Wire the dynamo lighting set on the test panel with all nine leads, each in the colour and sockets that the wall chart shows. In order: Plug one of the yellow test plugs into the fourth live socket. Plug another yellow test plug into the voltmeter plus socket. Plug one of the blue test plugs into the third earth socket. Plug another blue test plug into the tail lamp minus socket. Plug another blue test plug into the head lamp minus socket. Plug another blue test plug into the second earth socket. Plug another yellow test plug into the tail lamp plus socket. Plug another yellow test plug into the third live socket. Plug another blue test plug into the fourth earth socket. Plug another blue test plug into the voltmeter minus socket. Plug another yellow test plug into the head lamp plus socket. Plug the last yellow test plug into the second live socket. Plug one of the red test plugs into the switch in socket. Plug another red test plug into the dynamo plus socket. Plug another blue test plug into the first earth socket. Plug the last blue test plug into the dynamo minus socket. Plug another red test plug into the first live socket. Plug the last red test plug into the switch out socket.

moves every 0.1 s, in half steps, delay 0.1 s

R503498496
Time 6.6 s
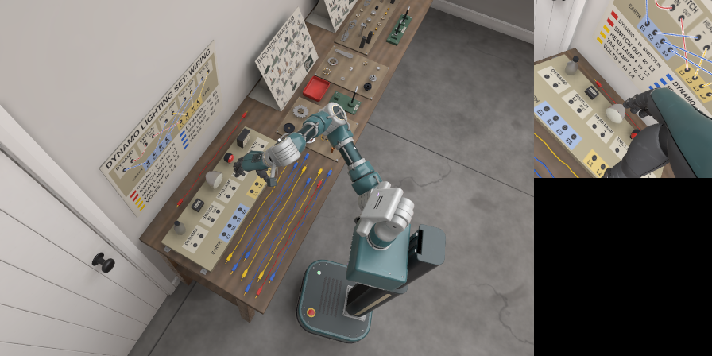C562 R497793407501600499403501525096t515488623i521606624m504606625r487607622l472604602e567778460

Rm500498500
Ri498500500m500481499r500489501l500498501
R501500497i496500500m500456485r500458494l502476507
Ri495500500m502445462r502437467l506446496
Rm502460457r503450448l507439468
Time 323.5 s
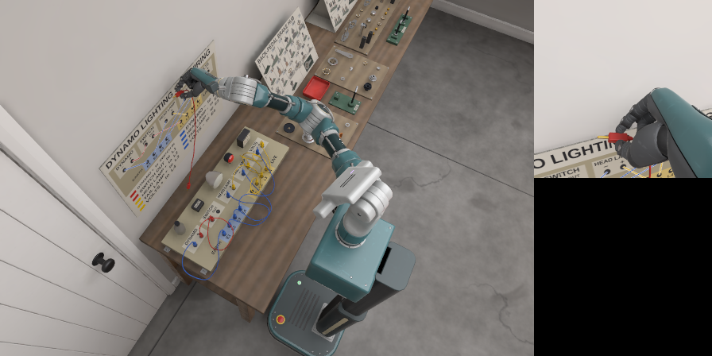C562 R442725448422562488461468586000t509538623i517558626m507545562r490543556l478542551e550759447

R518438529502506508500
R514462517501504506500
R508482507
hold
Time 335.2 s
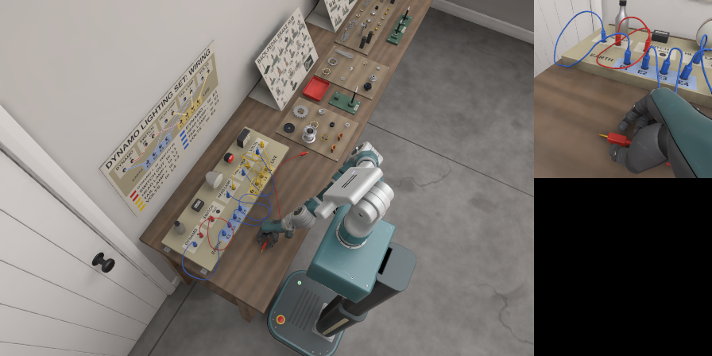C562 R508868370477583449410500543010t515529624i515565625m506543574r490541565l478539559e602799431

hold
R501500497t500504500i500495500
Rt500504500i500495500
Ri501495500
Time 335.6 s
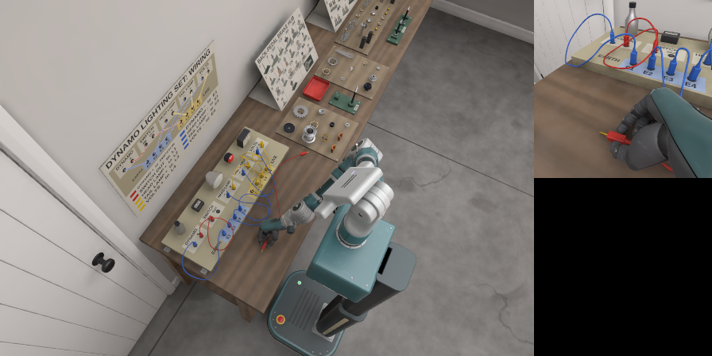C562 R508869370479581445407500536003t515533624i516560626m506544574r490540566l478539559e601796433

Rt500501500i500498500
Rt501504499i501495498
Rt501510497i501490496m500500497r500500497l501500498
Rt502514495i503486494
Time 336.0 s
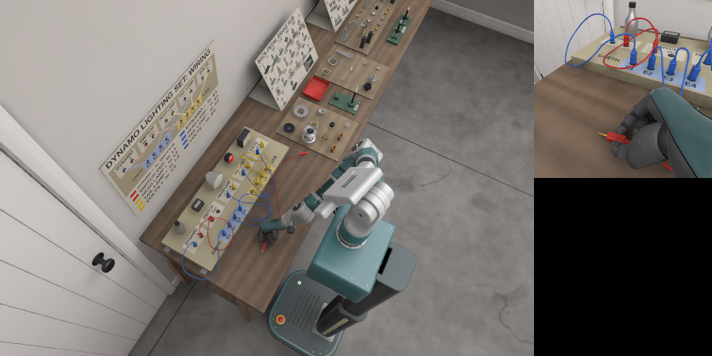C562 R508869370479581445407500536002t515534624i516557625m506544574r490540566l478539559e601796433

Ri502487495m500500497r500500497l501501497
Rt501514495m500500497r500500497
Rm500500497l501500498
Rm500500497r500500497l500500498
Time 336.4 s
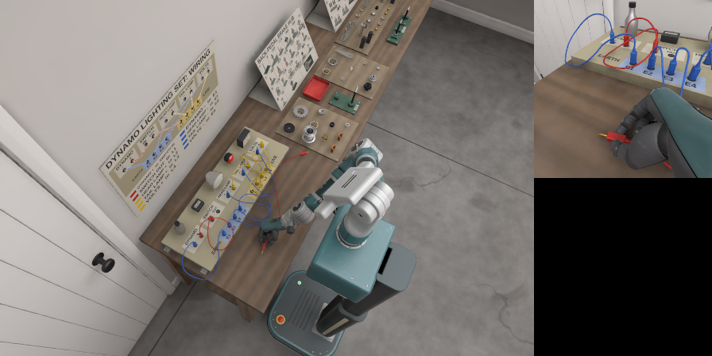C562 R509869370479581445407500536000t515535624i516557625m506544570r490540562l479540556e601796433

hold
Rt502514496m500500497r500501497l500500498
hold
Rm500500497r500501498l500501498
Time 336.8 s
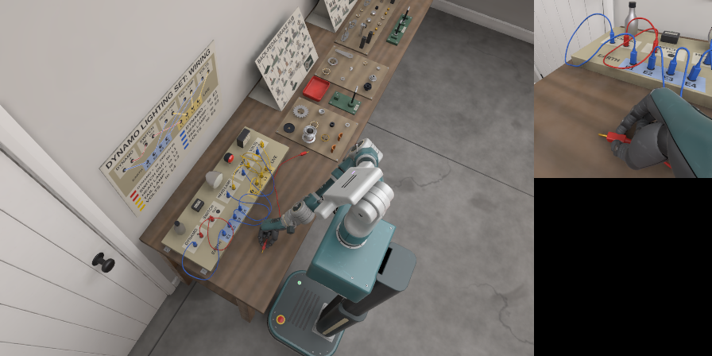C562 R509869370479581445407500536000t515535624i516557625m506544566r490540559l479540554e601796433

R500494500
R502484503503498501500m500501497r500501498l500501498
R502466508509494504500
R502448515520488512500
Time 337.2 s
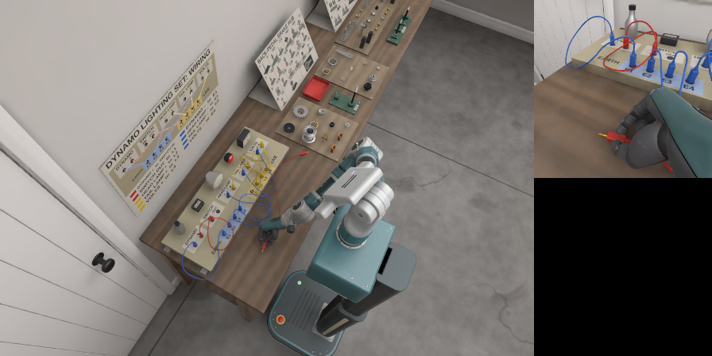C562 R509867371479581446406499535001t515535624i516557625m506545563r490541557l478541552e601795434

R496432521530482517500r499502499e503454530
R489424529539478520500
R482424538544476521500
R479428544546474520500
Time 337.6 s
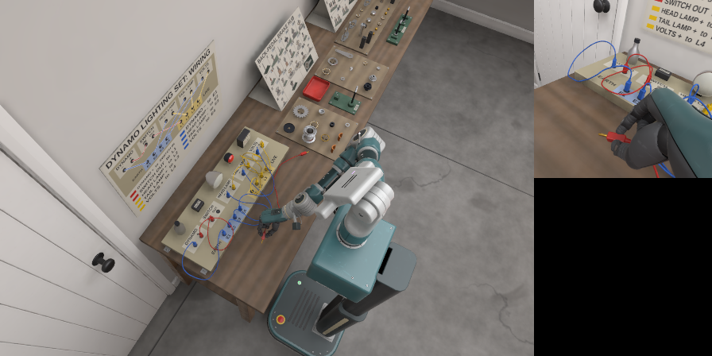C562 R507853377475589462404481521001t515535624i516557625m506545563r490543555l478541551e601787440

R479434548547474519500
R476438552549474518500
R474442556549474518500
R473448559548474517500
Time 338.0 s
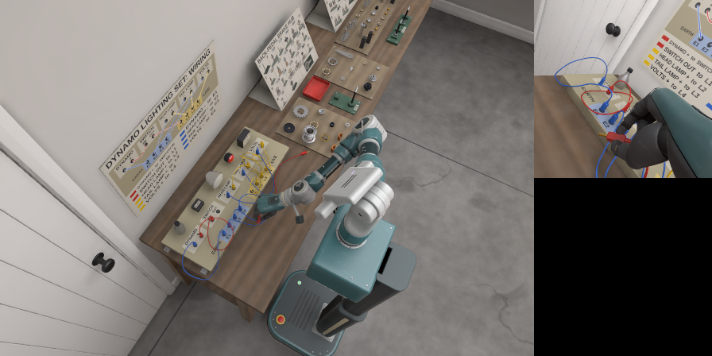C562 R502840389467594489406466493001t515535624i516557625m506545563r490543555l478541551e601776445

R472452561547474515500
R473456563547476515500
R474460567549476514500t503514495l500501500
R475466569551476513500
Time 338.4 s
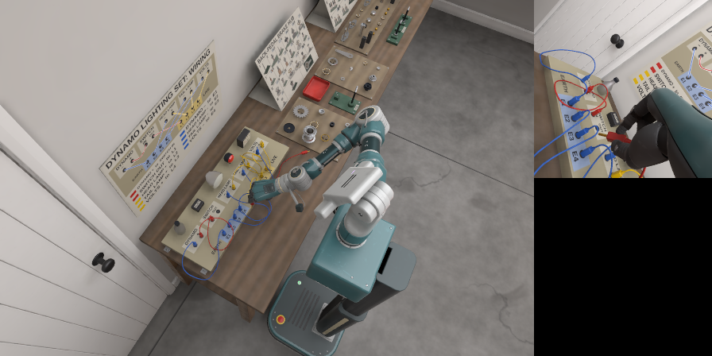C562 R496830403456589513414463464001t515535624i516557625m506545563r490543555l478541551e601767448

R475474574551474513500
R478484576550474511500
R484502573550476511500
R493528566551478508500
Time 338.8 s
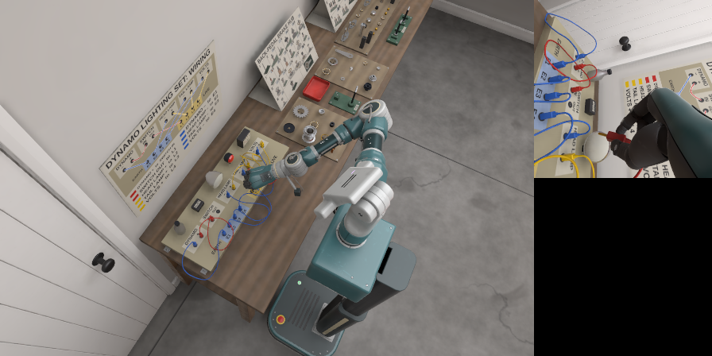C562 R491825420444576534426474438001t515535624i516557625m506545563r490543555l478542551e603761450

R505556545545480507500
R515572519537482505500e505540488
R521580497524488502500e506548485
R521574488513494502500e506550483
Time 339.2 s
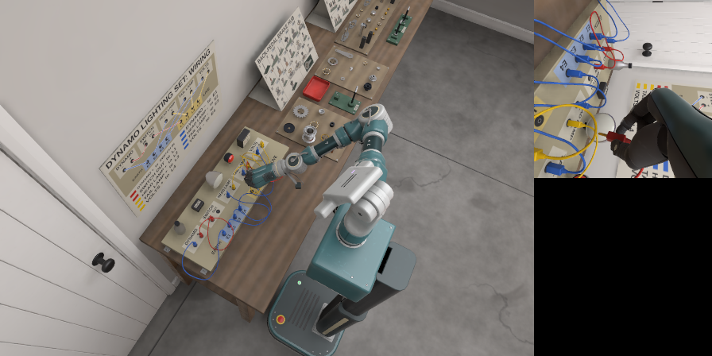C562 R492837429436561546437491423001t515535624i516557625m506545563r490543555l478542551e604765448

R520564487
R516554489t501513496i502486495
R512540489
R507526492
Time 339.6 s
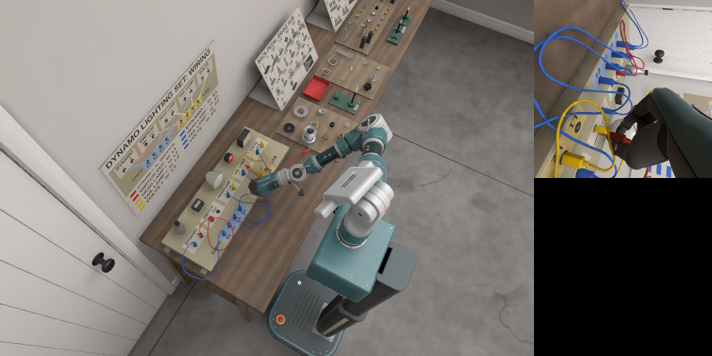C562 R495850427435559547438493422001t515535624i516557625m506545563r490543555l478542551e605774445

R504512495
hold
hold
R500498496
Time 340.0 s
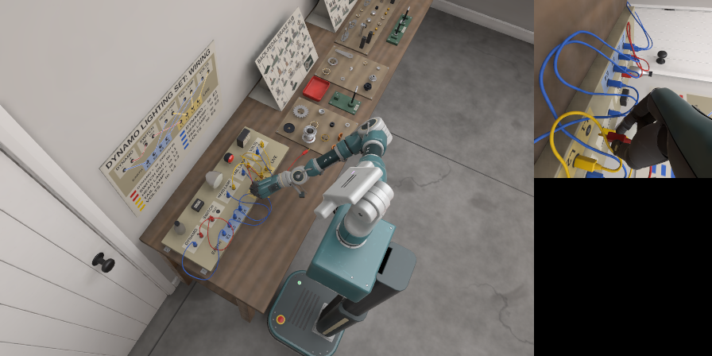C562 R496852427435559547438493422001t515535624i516557625m506545562r490543555l478542551e606777443

hold
R500500496
R499506494
R499508494
R501510493
R502510495
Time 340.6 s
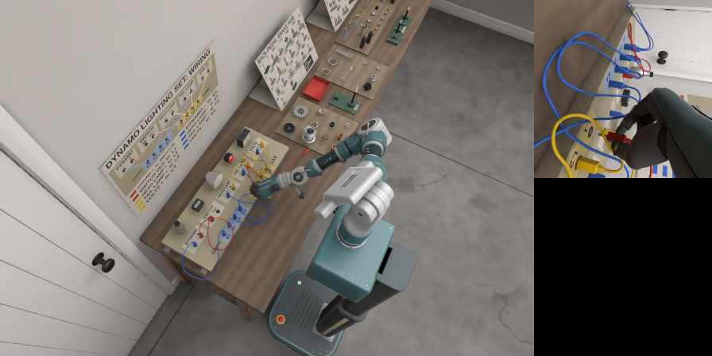C562 R496854426435559547438493422001t515535624i516557625m506545562r490543555l478542551e606778443

R500510496
R498506497
R500506496
R500506496
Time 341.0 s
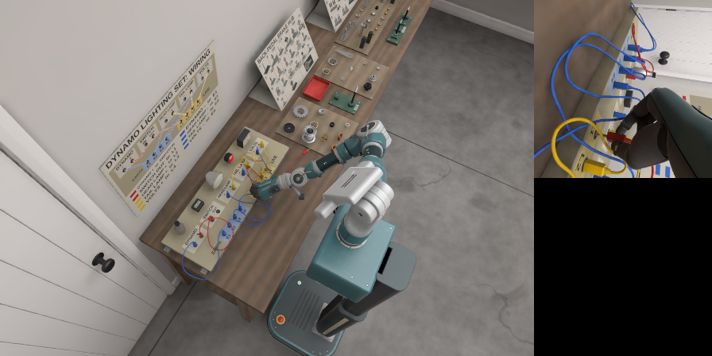C562 R496856426435559547438493422001t514535624i516557625m506545562r490543555l478542551e606780442

R500506496
hold
R501504497
hold
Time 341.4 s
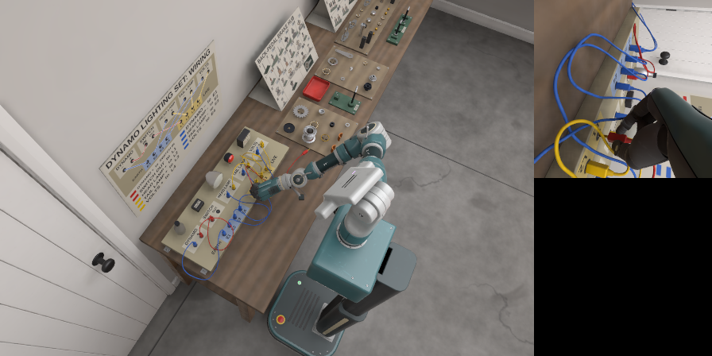C562 R496857426434559547438493422001t513535624i516557625m506545562r490543555l478542551e606781442

hold
R498498497
R500494496
R498490497
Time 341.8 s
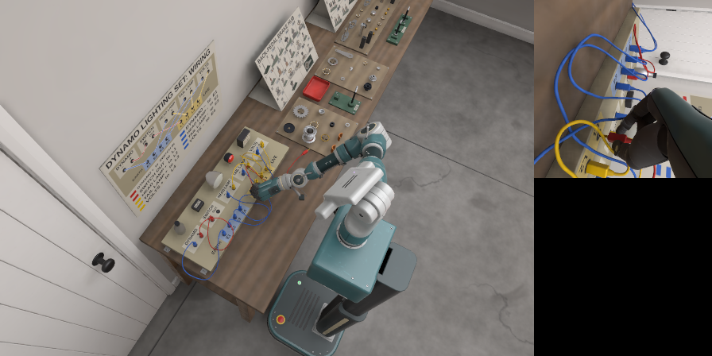C562 R496857426434559547438493422001t513535624i516557625m506545562r490543555l478542551e606781442

R498486497
R500488496
hold
hold
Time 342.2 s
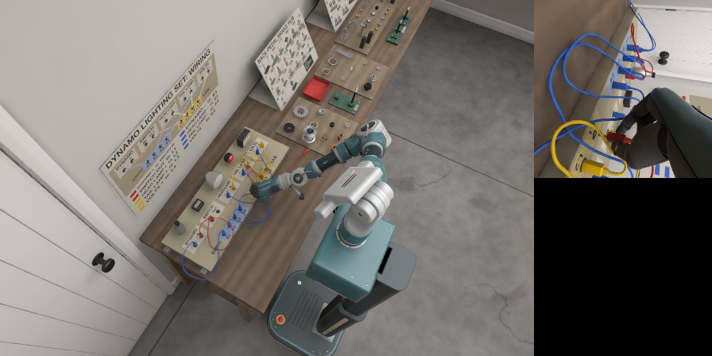C562 R496855426435559547438493422001t514535624i516557625m506545562r490543555l478542551e606779442

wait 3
R499496494
hold
hold
R499498498503500501500
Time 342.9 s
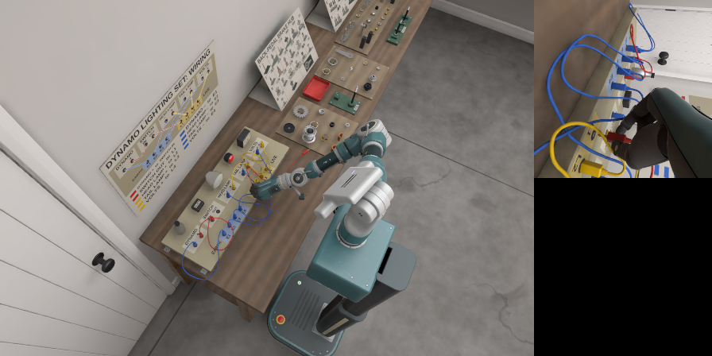C562 R496855426435559547438493422001t514535624i516557625m506545562r490543555l478542551e606779442

hold
hold
R500498496
R500498496498500501500
R503498498496500505500
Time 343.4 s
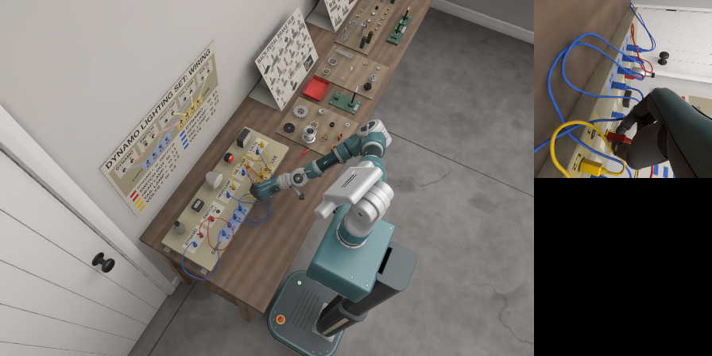C562 R496855426434559548438494422001t514535624i516557625m506545562r490543555l478542551e606779442

R506502499494500506500
R505506497
R503508496
R498506497
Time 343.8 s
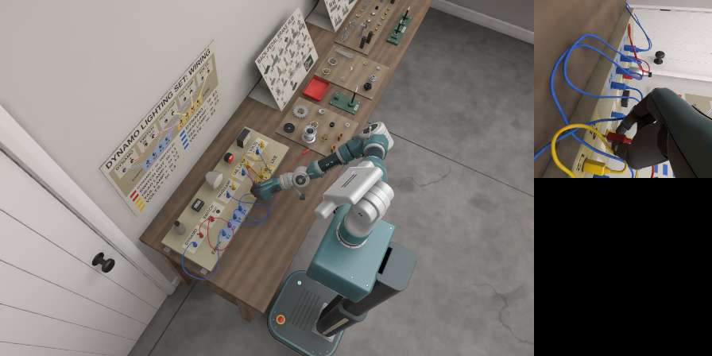C562 R497855426433558545438489422001t514535624i516557625m506545562r490543555l478542551e608781441

R500506496
R500504496
R500504496
hold
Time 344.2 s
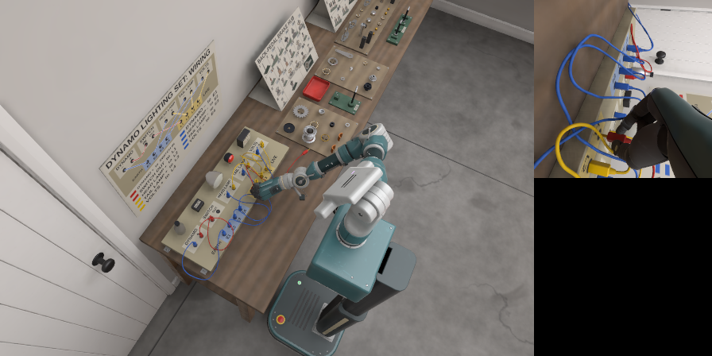C562 R497857426433558545438489422001t514535624i516557625m506545562r490543555l478542551e608782440

hold
hold
hold
R498500497
R496500497
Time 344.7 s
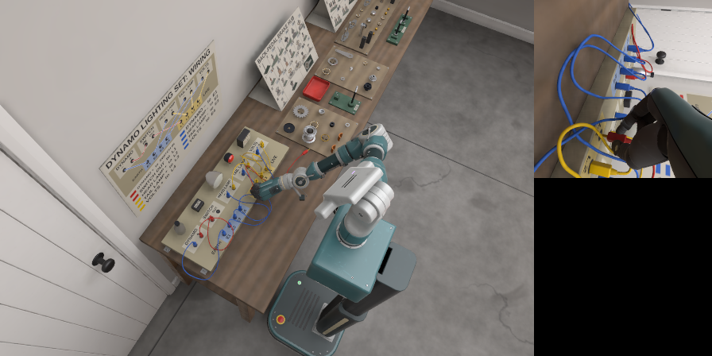C562 R497857426433558545438489422001t514535624i516557625m506545562r490543555l478542551e608782440

R495500498
hold
hold
hold
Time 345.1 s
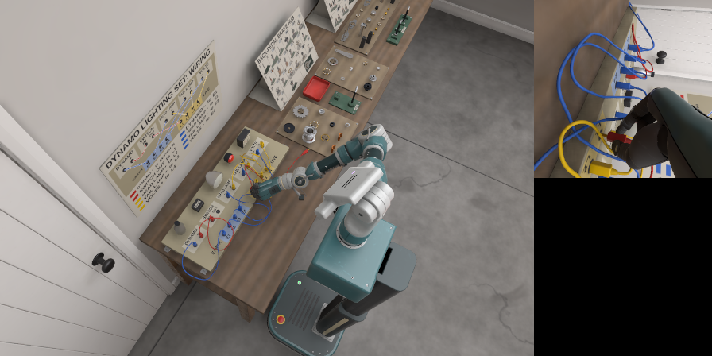C562 R496857427433558546438489422001t514535624i516557625m506545562r490543555l478542551e607783440

R500500496t504522491i505477490m500500501r500500501l501499501
R501502497t505532485i506468483
R501508497t506533484i507468482l501500500
R501512497i507467482
R502516499r500500499
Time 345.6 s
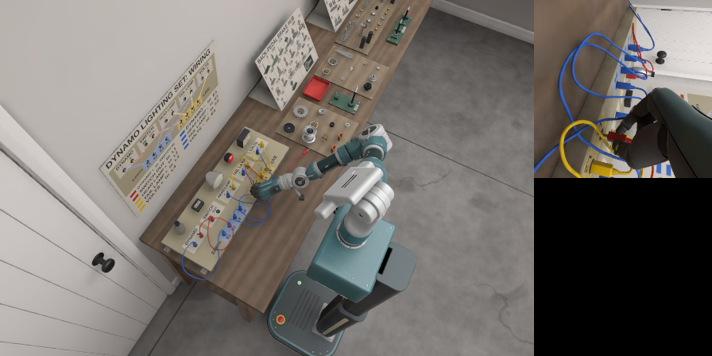C562 R496858427433558545438489422000t514536624i516557625m506545563r490543556l478541552e607783440

R503518501t506532484m500500499
R504522503
R503524505
R501522506
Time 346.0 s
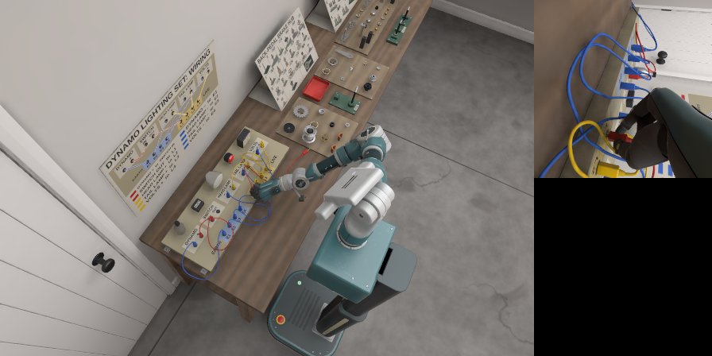C562 R496860427432558545438489422000t512538623i516557626m506545563r490543556l478542551e606784440

R504522507
R507520505
R508520502t508530486i507464481
R508518502
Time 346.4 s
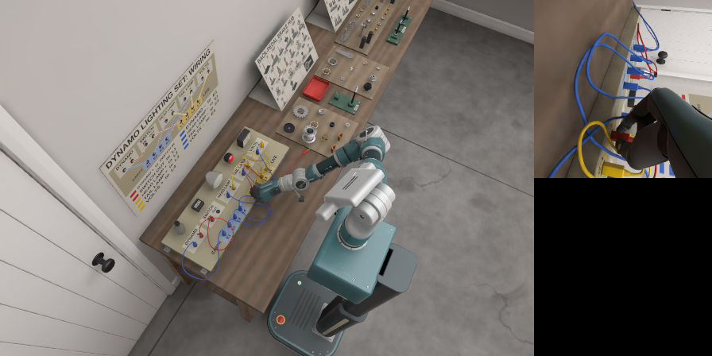C562 R496861427431557545438488422000t510539622i516559626m506545562r490543556l478542551e605784440

hold
Rt510529486i508462479
hold
R505514502i508462480l499500500
R502506499t509520492i506471487m500500502r500499502l500499501
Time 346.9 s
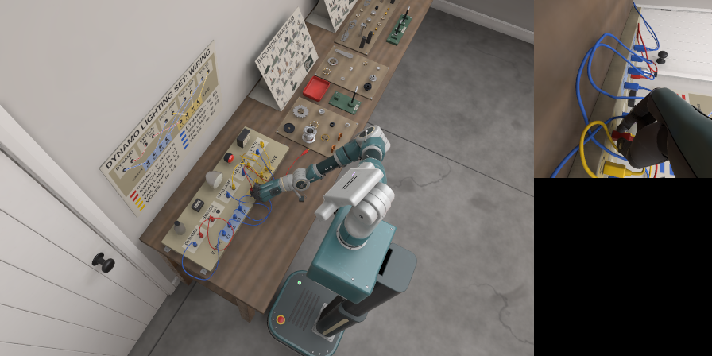C562 R497862427431557545438488422000t509540622i515560627m506545562r490543556l478542551e605784440

R499500498t507502499i502490495m500498506r500499503l501499502
R499498498t506489502i500505499m500499508r500498508l501498507
R501498497t505487502i499507499r500499505
R508480493502500495500t503487502i499507500
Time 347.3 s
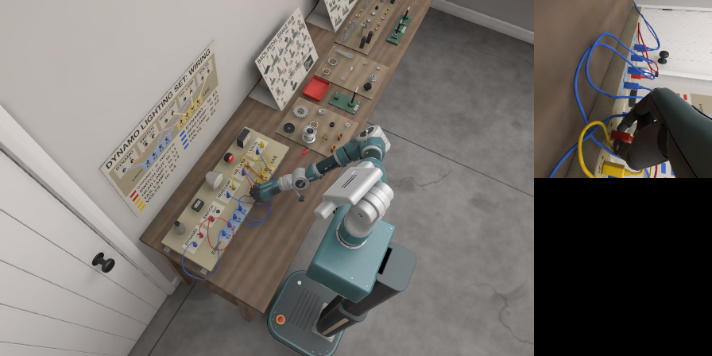C562 R496861427433558545438489422003t514535623i516562625m507544569r490541561l478540556e606784440

R515462489501498493500t502490501m500500502r500500502l501499502
R516458491500494491500t501495500i500501500m500500502l500500501e511458516
R511466496500494491500t500499500i500499500m500500502r500500502l500500501e501454522
R507470501500494488500t499502500m500500502r500500502e494454522
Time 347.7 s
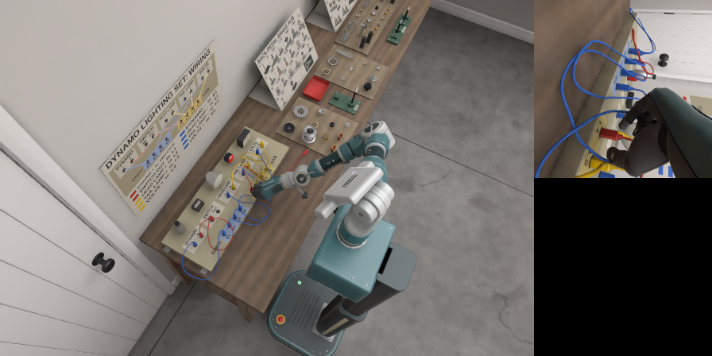C562 R499855427435562544440492421017t516524624i515567625m507544572r490541564l478539559e609779441

R506472499500492488500t499503500l501500501e497454520
R506472499500492488500t499503500r500499501
R508472498499494489500t499502500
R509470500499494489500
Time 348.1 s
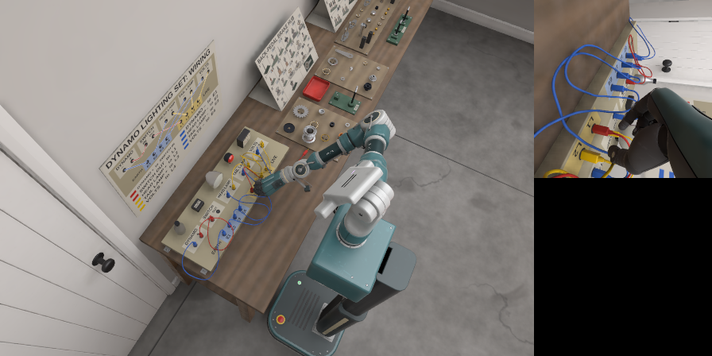C562 R501851428438567541443497418013t516527624i515567626m507544574r490540566l479539560e607770446

R508472498500492488500
R507472501500494488500
R507476505500494488500
R511480508499494489500
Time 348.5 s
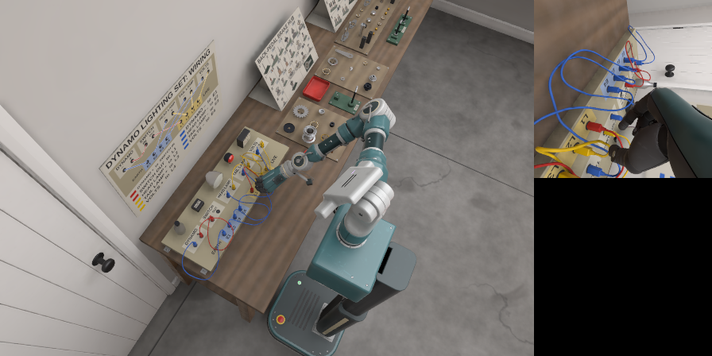C562 R503845428442572538447501415012t515528624i515567626m507544574r490540566l479539560e604759449

R511480508499494489500
R512480509499494489500
R510478510499494489500
R513482511500494488500
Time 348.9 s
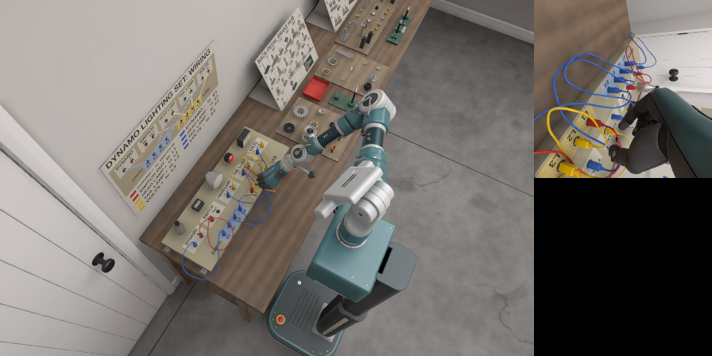C562 R506842430445576534451504413012t515528624i515567626m507544574r490540566l479539560e602750451

R512482509500494488500e502474503
R512482509500494488500e520492498
R516484512499496487500e527502494
R514482513500496488500e524502494
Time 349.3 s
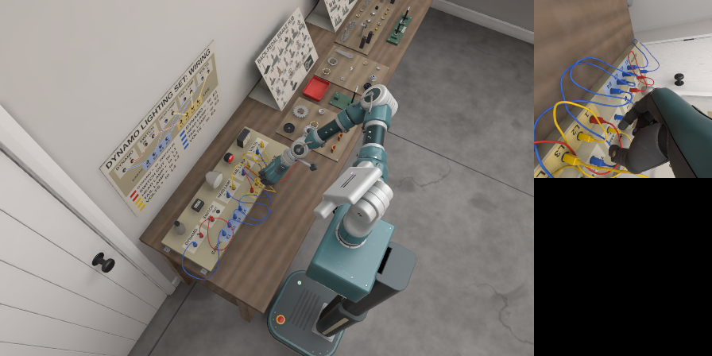C562 R508839433450581531456507411012t515528624i515567625m507544574r490540566l479539560e602744451

R516480516501494486500e524502494
R533472539501484472500
R555462566498476455500
R570466585497470445500
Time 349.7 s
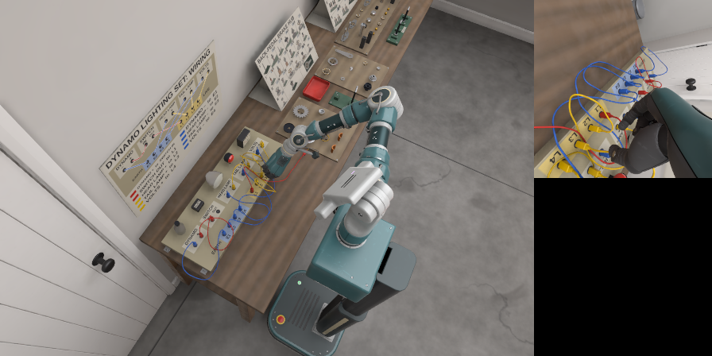C562 R514834439460588528465513407012t515528624i515567626m507544574r490540566l479539560e607744450

R577480592496468440500
R576500595496468440500
R572516593496468440500
R568538588497466437500
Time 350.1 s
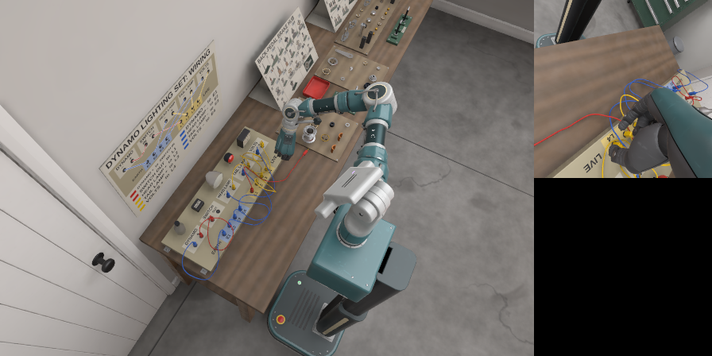C562 R531833459493598520493519402012t515528624i515567626m507544574r490540566l479539560e601741452

R565556583497466437500
R555576570498466439500
R547592556496466440500e385624486
R532596537497468445500
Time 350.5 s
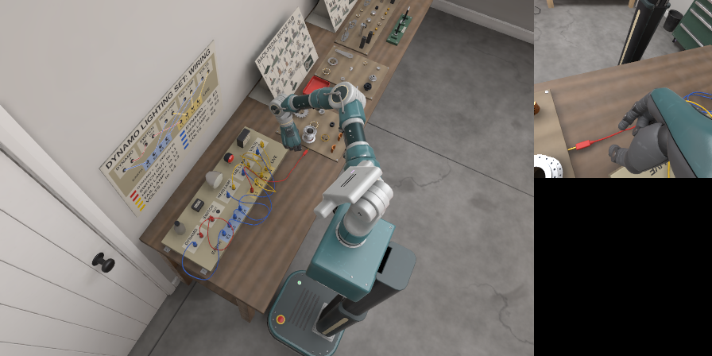C562 R545845476530593521524514404012t515528624i515567626m507544574r490540566l479539560e575744454

R530600520498470446500
R513580502499476462500
R502550492501488481500
R502526492
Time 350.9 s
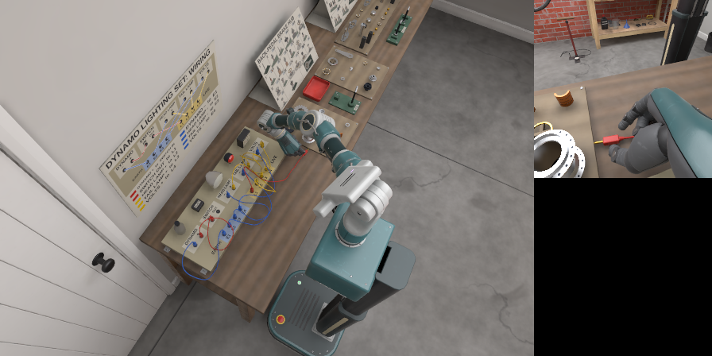C562 R549862480553581526543501410012t515528624i515567625m507544574r490540566l479539560e554770446

R504510495500498500500
hold
hold
R501494493500490500500
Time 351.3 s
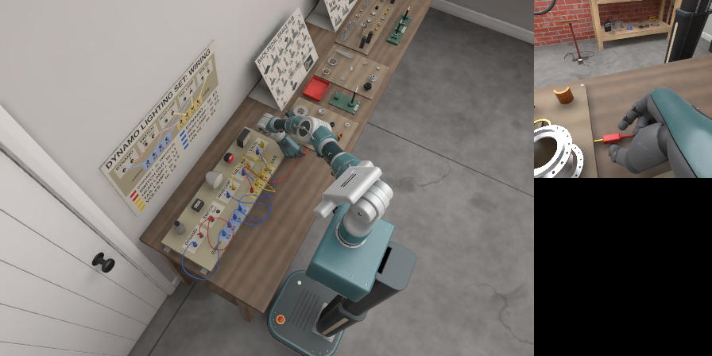C562 R550864480553580527544500410012t515528624i515567625m507544574r490540566l479539560e551775443

R502490492500478500500e517480514
R508486493500468500500e527472519
R512490493498464501500e531474519
R514498492498460501500e532482516
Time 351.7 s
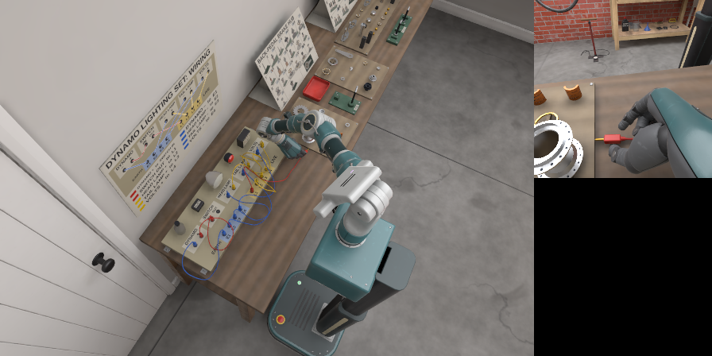C562 R550862480548580535558500419012t515528624i515567625m507544574r490540566l479539560e554770446

R512506493500460500500e526490510
R508508493500466500500e519498505
R503508494500474500500e515506503
R503504496500486500500e512508500
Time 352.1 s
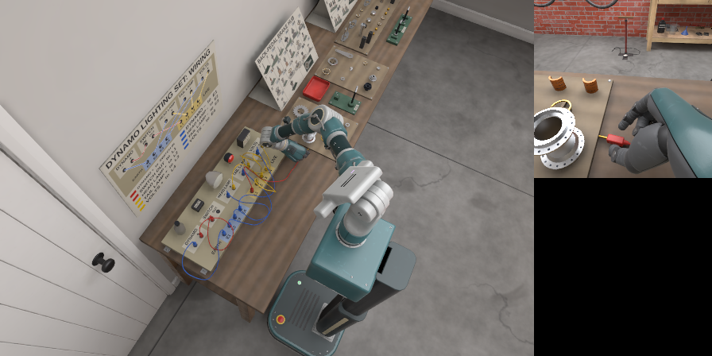C562 R552864479537581546577500437012t515528624i515567625m507544574r490540566l479539560e560767449

R503500496
hold
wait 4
R503498498
hold
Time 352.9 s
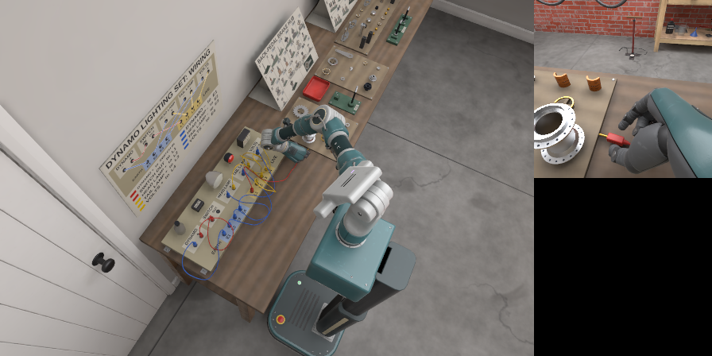C562 R552864479536581547580500440012t515528624i515567625m507544574r490540566l479539560e562767449

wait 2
R503500496
R504504495
R507508496
R509508495
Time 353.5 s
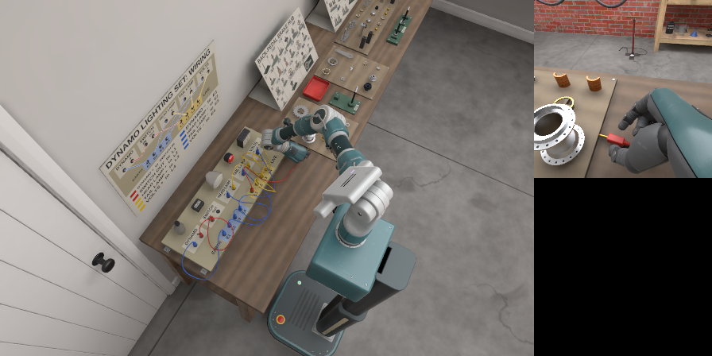C562 R552865479536581547580500440012t515528624i515567625m507544574r490540566l479539560e562768449

R509508495498500501500
R506508494
R503508496
R501510497
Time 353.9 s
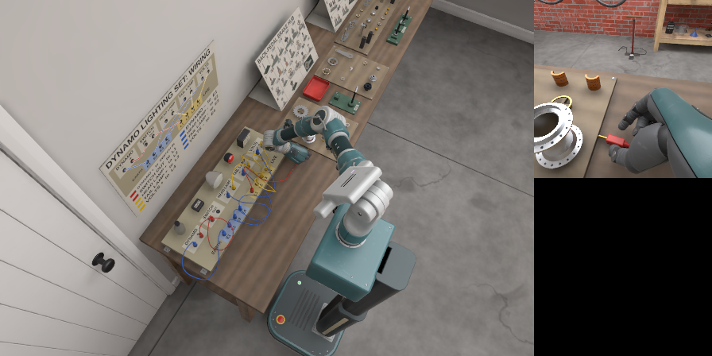C562 R554867479535581546580500440012t515528624i515567625m507544574r490540566l479539560e563769449

R499510498
R500508496
R500508496
R503508496
